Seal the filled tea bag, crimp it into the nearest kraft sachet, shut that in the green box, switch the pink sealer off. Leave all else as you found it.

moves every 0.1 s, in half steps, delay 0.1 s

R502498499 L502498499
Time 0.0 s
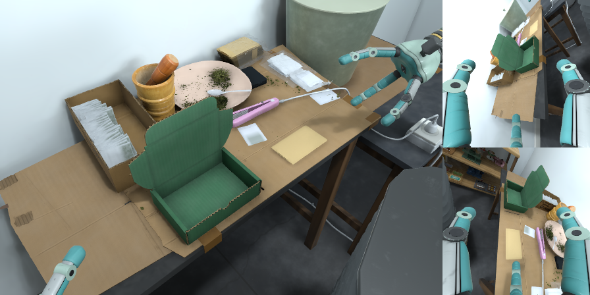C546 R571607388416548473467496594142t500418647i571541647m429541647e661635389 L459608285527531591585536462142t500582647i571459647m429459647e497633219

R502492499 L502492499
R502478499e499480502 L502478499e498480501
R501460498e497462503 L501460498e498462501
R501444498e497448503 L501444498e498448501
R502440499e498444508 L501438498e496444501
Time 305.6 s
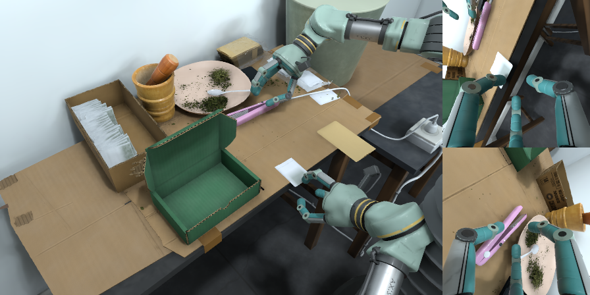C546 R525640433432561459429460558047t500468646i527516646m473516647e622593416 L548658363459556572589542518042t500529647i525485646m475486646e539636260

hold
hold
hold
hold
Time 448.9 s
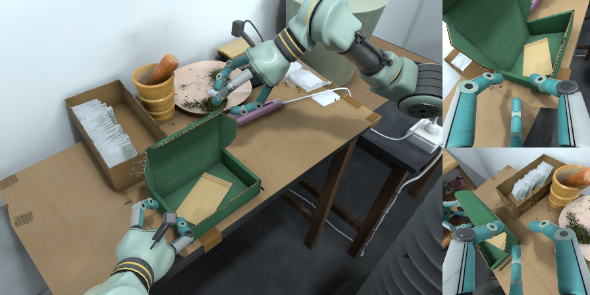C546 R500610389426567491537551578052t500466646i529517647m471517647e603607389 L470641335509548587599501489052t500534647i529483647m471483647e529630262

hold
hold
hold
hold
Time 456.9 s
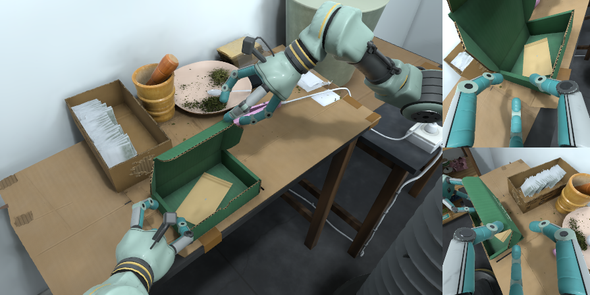C546 R506612380427568491522536591052t500466646i529517647m471517647e606610388 L470641335509548587599501489052t500534647i529483647m471483647e529630262

R527524464512482508500 L504508501496508507500
R518516474509488505500 L504510501496506505500t500501500
L504510499
R504502495 Le503502511
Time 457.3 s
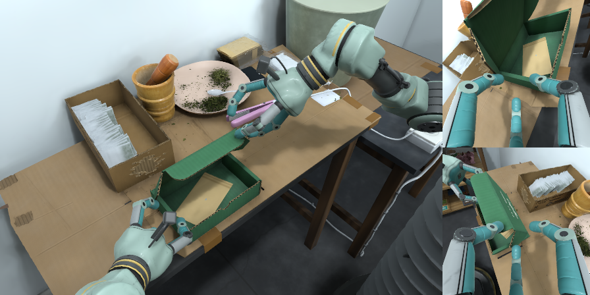C546 R509616374425566488512530595051t500466646i529517647m471517647e611616387 L469641335512549586599503485051t500534646i528484646m471483647e527629262

Rt500499501
Li502499501
Li503499501
hold
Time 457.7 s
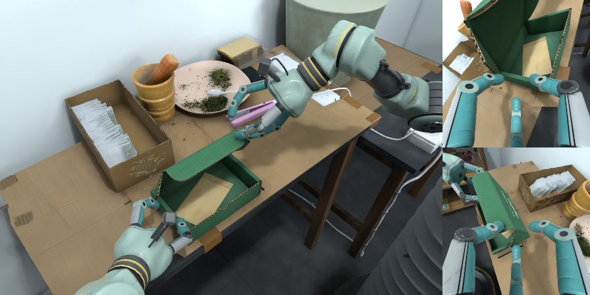C546 R510616374426566488511530595052t500466647i529517647m471517647e611617387 L469641335512549586599503485051t500534646i528484646m471483647e527629263

Lt500502501
hold
Li503499501
Li504499501
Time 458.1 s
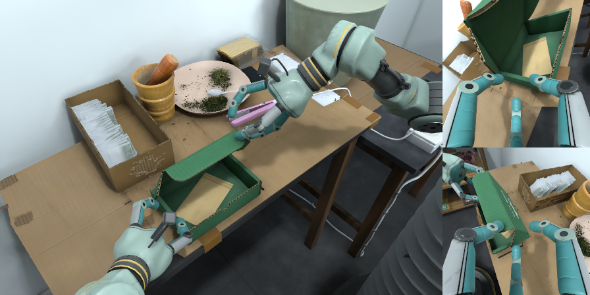C546 R510616374426566488511530595052t500466647i529517647m471517647e611617387 L469641335512549586599503485051t500534646i528483647m471483647e527629263

hold
hold
Lt500502502
hold
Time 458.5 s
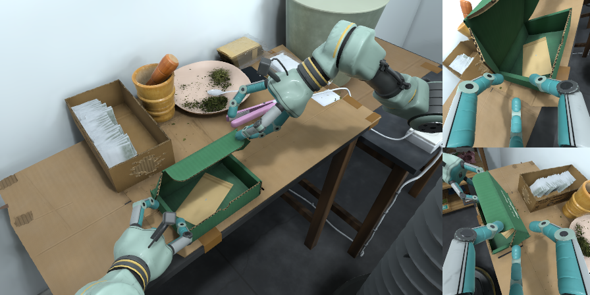C546 R510616374426566488511530595052t500466647i529517647m471517647e611617387 L469641335512549586599503485051t500534646i528483647m471483647e527629263

Rt500499500 Li504499500
Li504499500
Lt500502500
hold
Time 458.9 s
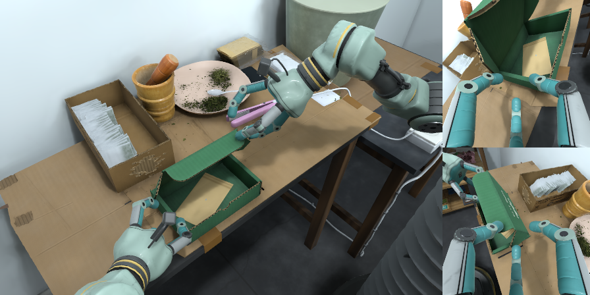C546 R510616374426566488511530595052t500466647i529517647m471517647e611617387 L469641335512549586599503485052t500533647i530483646m471483647e527629263

hold
hold
hold
hold
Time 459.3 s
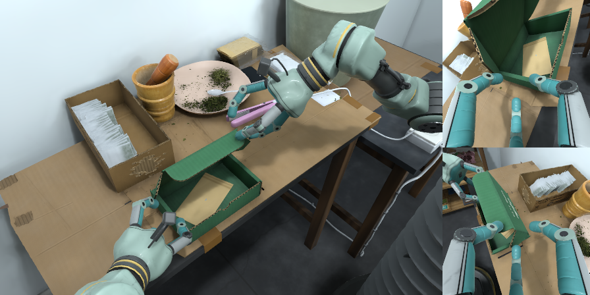C546 R510616374426566488511530595052t500466647i529517647m471517647e611617387 L469641335512549586599503485052t500533646i530483646m471483647e527629263

hold
Rt500500499 Lt500503501
hold
hold
